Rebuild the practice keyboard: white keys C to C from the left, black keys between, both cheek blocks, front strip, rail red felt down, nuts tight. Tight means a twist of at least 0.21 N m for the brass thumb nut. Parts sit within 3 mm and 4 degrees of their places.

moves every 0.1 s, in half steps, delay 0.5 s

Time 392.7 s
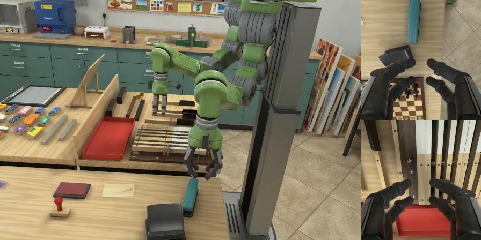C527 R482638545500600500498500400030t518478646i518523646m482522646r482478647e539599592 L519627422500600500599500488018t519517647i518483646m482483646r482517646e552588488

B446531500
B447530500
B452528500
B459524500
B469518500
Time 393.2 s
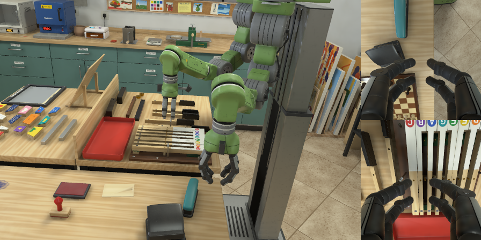C527 R495638537500600499498499400030t518478646i518523646m482522646r482478647e553599584 L533626415500600500599500488018t519517647i518483646m482483646r482517646e566588480

B481510500
hold
hold
hold
hold
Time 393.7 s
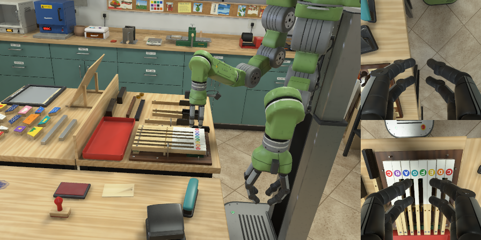C527 R522637521499600500498500400030t518478646i518523646m482522646r482478647e579599568 L560627398500600500599500488018t519517647i518483646m482483646r482517646e592588464

hold
hold
hold
hold
hold
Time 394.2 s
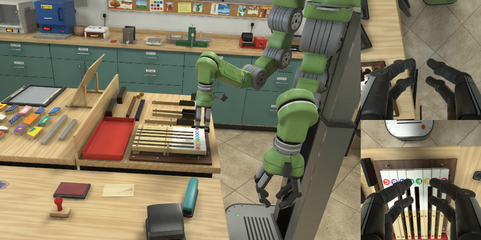C527 R526638519500600500498500400030t518478646i518523646m482522646r482478647e583599565 L563626396500600500599500488018t519517647i518483646m482483646r482517646e597588461

hold
R501500515r500501500
R504498533t500504500i500496500m500496500r500505500
R502500561
R500508588t500504500i500496500m500496500r500505500
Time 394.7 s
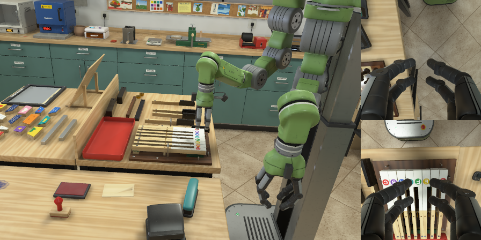C527 R526637518499600500498500400030t518478646i518523646m482522646r482478647e583599565 L564627395500600500599500488018t519517647i518483646m482483646r482517646e597588461

R498526612t500504500i500496500m500496500r500504500e532510556 Le499502498
R498546623i500496500m500496500
R498562617502502499500i500497499m500497499r500504498
R500568601t500507497i500489496m500489496r500512495
R499552571t500501500i500499500m500498500r500502500
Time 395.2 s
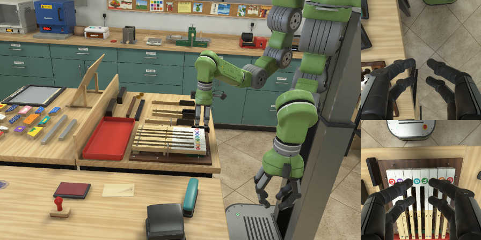C527 R526638525499600500498500400024t518480646i518520646m482520646r482481647e585600569 L564627395500600500599500488018t519517647i518483646m482483646r482517646e597588461

R500532545t500505498i500493498m500492498r500507498
R502514521t500497502i500504503m500505503r500494503
Ri500503502m500504502
hold
Rr500497501
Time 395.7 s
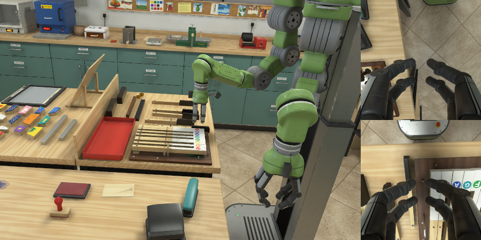C527 R525650554500600499497499400013t518485646i518514645m482514645r482488645e595606582 L564626396500600500599500488018t519517647i518483646m482483646r482517646e597588461

R501500502m500501500
hold
R501504502
R501512502
R501520502
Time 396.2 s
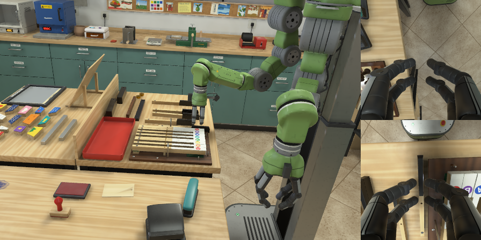C527 R525655560500600500497500400013t518486646i518514646m482514647r482487646e597608584 L564627396500600500599500488018t519517647i518483646m482483646r482517646e597588461

R503524501
R503520501
R501514502
R501508502t500505500i500495500m500495500r500505500
hold
Rt500505500i500495500m500495500r500506500
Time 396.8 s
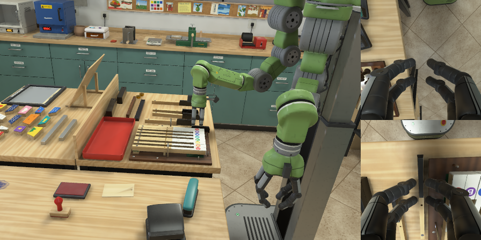C527 R525657560500600500497500400014t518485647i518515647m482515647r482485647e597609584 L564627396500600500599500488018t519517647i518483646m482483646r482517646e597588461

Rt500501499i500498499m500498499r500502499
Rt500507496i500489495m500489495r500511495
Rt500514493i500480490m500481490r500519490
Rt500518492i500475487m500475487r500525487
hold
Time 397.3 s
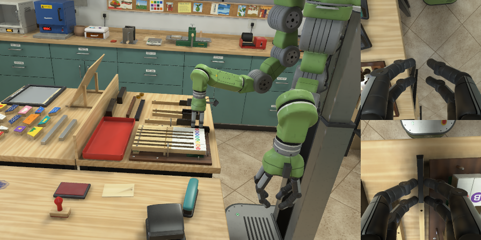C527 R525661560500600500497500400009t518488647i518512647m482512647r482488647e597610584 L564627396500600500599500488018t519517647i518483646m482483646r482517646e597588461

Rt500516492m500477488
Rr500523488
hold
hold
hold
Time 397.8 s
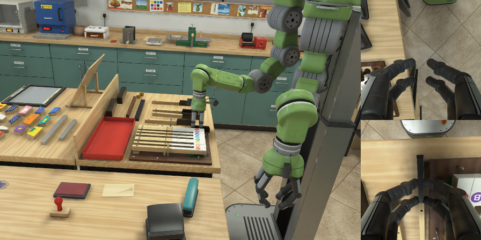C527 R525661560500600500497500400005t518490646i518511646m482511646r482490646e597610584 L564627396500600500599500488018t519517647i518483646m482483646r482517646e597588461

hold
R503498501
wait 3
R503484501
R503466501
R502440499
R499420498
R494410485
R487414466
R476436438
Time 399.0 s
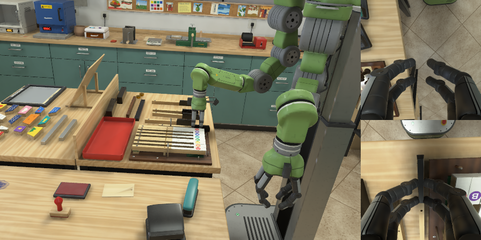C527 R525660560500600500497500400005t518490646i518511646m482510646r482490646e597610584 L564627396500600500599500488018t519517647i518483646m482483646r482517646e597588461

R466460410
R458480392
R456492384498498501500
R455508382498498501500
R455524382
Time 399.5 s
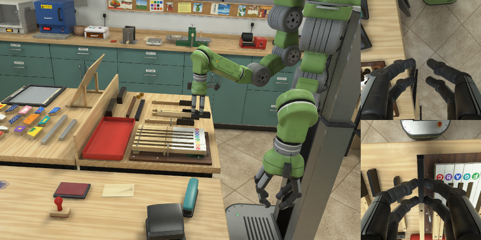C527 R523638554500600500497500400005t518490646i518511646m482510646r482490646e592601582 L564626396500600500599500488018t519517647i518483646m482483646r482517646e597588461

R458542390
R463554405
R475548430
R486532458
R495516482
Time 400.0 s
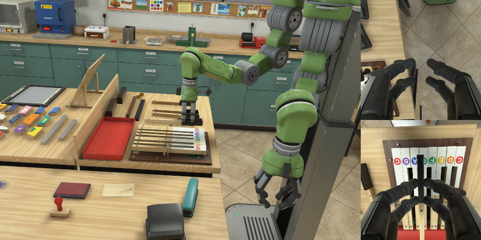C527 R511637525501600501498501400005t518490646i518511646m482510646r482490646e575595566 L564627396500600500599500488018t519517647i518483646m482483646r482517646e597588461

hold
R501500504
hold
hold
hold
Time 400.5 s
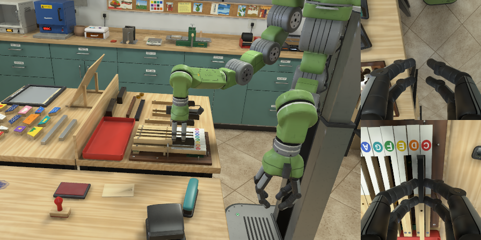C527 R503648505501600501498501400005t518490646i518511646m482510646r482490646e564590552 L564627395500600500599500488018t519517647i518483646m482483646r482517646e597588461

R501500502
R501500502501498502500
R500502504
R501506504
R501508504
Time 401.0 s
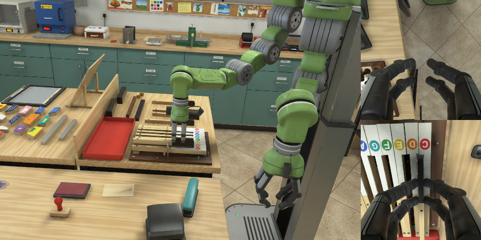C527 R503648505500600500498500400005t518490646i518511646m482510646r482490646e564591552 L564627396500600500599500488018t519517647i518483646m482483646r482517646e597588461

R503508501
R503508501
R503508501
R501510502
R501510504
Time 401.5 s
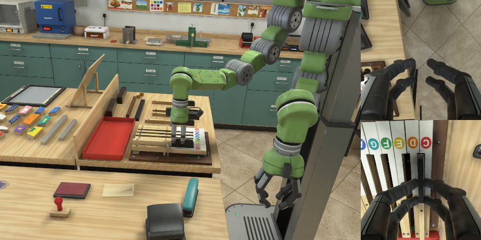C527 R503650505500600501499501400005t518490646i518511646m482510646r482490646e564591552 L564627396500600500599500488018t519517647i518483646m482483646r482517646e597588461

R503508503
R503508501
R503506501
hold
hold
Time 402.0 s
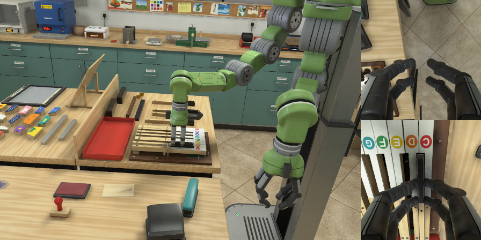C527 R502653505500600501499501400005t518490646i518511646m482510646r482490646e564591552 L564627396500600500599500488018t519517647i518483646m482483646r482517646e597588461

Rt500512495i500481491m500482492r500518492
Rt500504499i500493498m500494498r500506498
Rt500499500i500501500m500501500r500499500
Rt500499500i500501500m500501500r500499500
Rt500498499i500502499m500502499r500498499
Rt500498499i500502499m500502499
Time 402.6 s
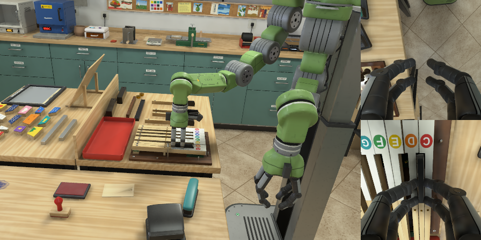C527 R502654505500600501499501400005t518490646i518511646m482510646r482490646e564592552 L564627396500600500599500488018t519517647i518483646m482483646r482517646e597588461

Rt500497500i500503500m500503500r500497500
Rt500498500r500497500
Rm500501500r500497500
R501494504r500497500
R501486504r500499500
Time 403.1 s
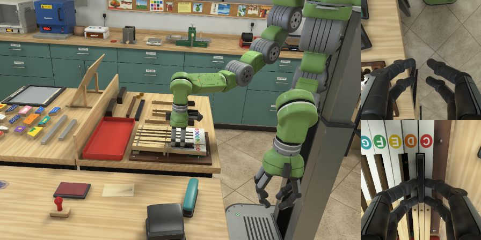C527 R502654505500600501499501400009t518488647i518513647m482513646r482488646e564592552 L564627396500600500599500488018t519517647i518483646m482483646r482517646e597588461

R504474511
R505466524t500499501m500500501r500501501
R509468557t500502499i500495498m500497499r500503499
R513476589499502498500t500500501i500499500m500500501r500501500
R517488618499504498500
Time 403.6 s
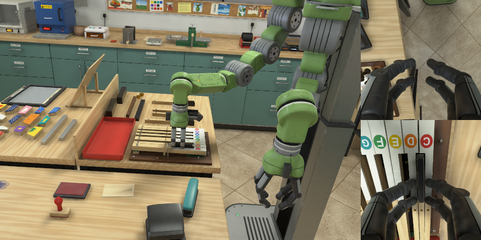C527 R502654505500600501499501400014t518486646i518515646m482515646r482485646e564592552 L564627396500600500599500488018t519517647i518483646m482483646r482517646e597588461

R519494632t500499501i500502501r500499501
R520500640502504499500
R520500642
R520502642
R520502640502504499500
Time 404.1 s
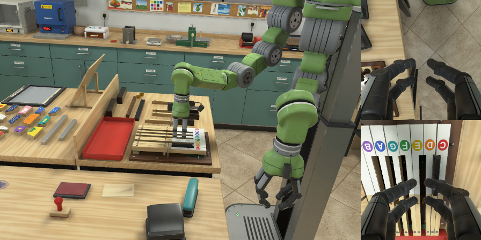C527 R504647516499600500498500400011t518486646i518513646m482513646r482486646e568596559 L564627395500600500599500488018t519517647i518483646m482483646r482517646e597588461

R520502642
R520504640503504497500
R519520632
R516536620502502499500
R513538589502502499500
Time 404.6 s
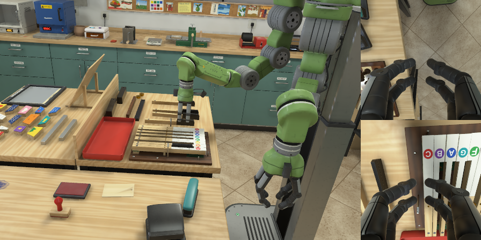C527 R509646552499600499496499400014t518485647i518515646m482515647r482485647e580604578 L564627396500600500599500488018t519517647i518483646m482483646r482517646e597588461

R509532557
R504520526
hold
hold
hold
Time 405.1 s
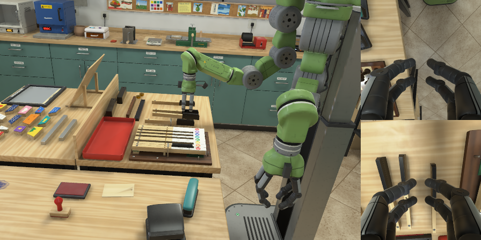C527 R514650587500600499492499400014t518485647i518515646m482515647r482485647e588607589 L564627396500600500599500488018t519517647i518483646m482483646r482517646e597588461

R503508503501502502500
R501518504
R501524504
R501522502
R501516502
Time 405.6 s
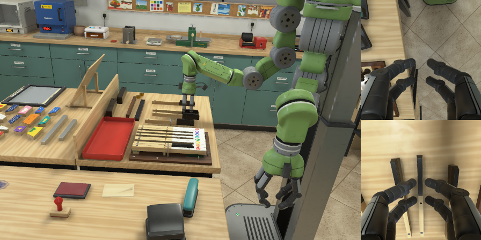C527 R515655594500600500492500400014t518485647i518515646m482515647r482485647e590609591 L564627396500600500599500488018t519517647i518483646m482483646r482517646e597588461

R503510501t500504500i500498500m500497500r500503500
R503504501t500506500i500495500m500495500r500505500
R503502501m500494500r500505500
Ri500495500m500494500r500505500
Ri500498499m500497499r500501499
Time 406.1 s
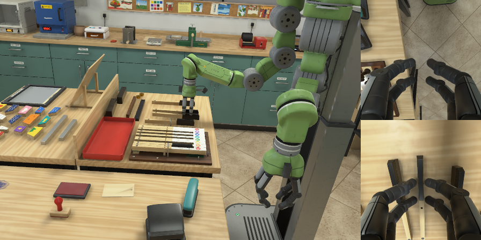C527 R515659594500600500491500400014t518485647i518515646m482515647r482485647e591611591 L564627396500600500599500488018t519517647i518483646m482483646r482517646e597588461

Rt500509496i500490496m500489495r500510496
Rt500515492i500481490m500480489r500519490
Rt500519490i500475487m500475486r500525487
hold
hold
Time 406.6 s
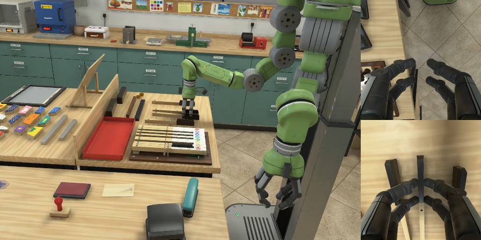C527 R515661594500600500491500400007t518489648i518512647m482512648r482489647e591611591 L564627396500600500599500488018t519517647i518483646m482483646r482517646e597588461

R500484489r500523488
R497466471500498500500
R492442441
R490422414500498500500
R486410392500496500500
R484412380
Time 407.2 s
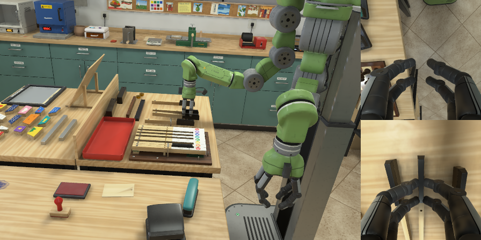C527 R515661594500600500491500400004t518491646i518511646m482510646r482490646e591611591 L564627396500600500599500488018t519517647i518483646m482483646r482517646e597588461

R484430373498496501500
R484456375498496501500
R485478377498496501500
R484492375497496499500
R484510375497496499500
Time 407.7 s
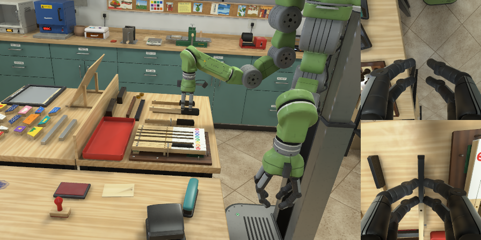C527 R512643573500600501494501400004t519491646i518511646m482510646r482490646e586605586 L564627396500600500599500488018t519517647i518483646m482483646r482517646e597588461

R485526377496496501500
R488544385497496503500
R490554401
R492546430496498501500
R497532458
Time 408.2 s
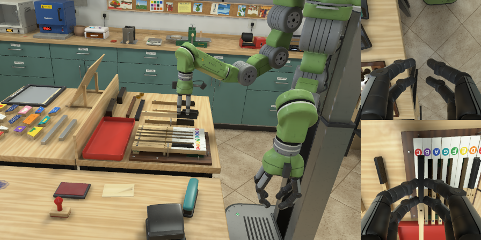C527 R507635543500600501497501400004t518491646i518511646m482510646r482490646e574597572 L564627396500600500599500488018t519517647i518483646m482483646r482517646e597588461

R500514483
R501504497497500503500
hold
hold
hold
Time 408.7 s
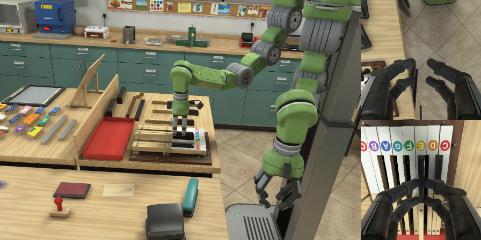C527 R503647514501600501500501400004t518491646i518511646m482510646r482490646e566596557 L564627395500600500599500488018t519517647i518483646m482483646r482517646e597588461

R499500503499500503500
R500502504
R501504504
R503506503
R503508501
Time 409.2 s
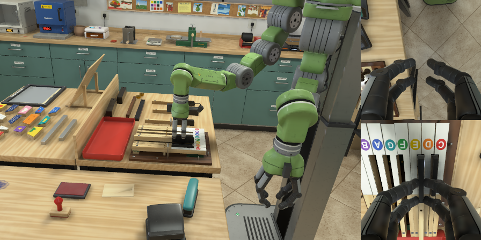C527 R503648512500600499500499400004t519491646i518511646m482510646r482490646e566596556 L564627396500600500599500488018t519517647i518483646m482483646r482517646e597588461

R501508502
R501508502
R501508504
R501508504
R503508501
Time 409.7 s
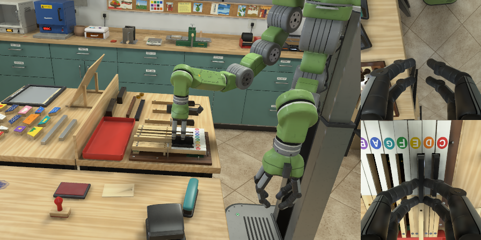C527 R503649512499600499500499400004t519491646i518511646m482510646r482490646e566597557 L564627396500600500599500488018t519517647i518483646m482483646r482517646e597588461

R503508501
R501508502
hold
hold
hold
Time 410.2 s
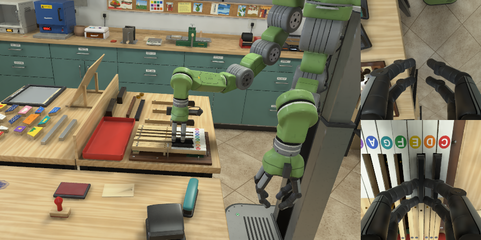C527 R503652512499600499500499400004t519491646i518511646m482510646r482490646e567597557 L564627396500600500599500488018t519517647i518483646m482483646r482517646e597588461

Rt500509497i500487495m500487495r500512495
Rt500501500i500499500m500499500r500501500
Rt500499500i500501500m500501500r500499500
Rt500499500i500502500m500501500r500499500
Rt500498499i500502499m500502499r500498499
Rt500498499i500502499m500502499r500498499
Rt500496499i500504499m500504499r500496499
